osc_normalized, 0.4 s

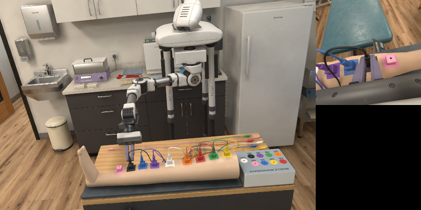R 899 -369 1009, 77 1 -63, 1 -100 -1, 11. Base. Camera 1872 -174 1712, -91 -4 -42, 0 100 -9

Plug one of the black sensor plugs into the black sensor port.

[0.014, 0.005, -0.137, -0.002, 0.052, 0.005, 1.00, 0.000, 0.000, 0.000]
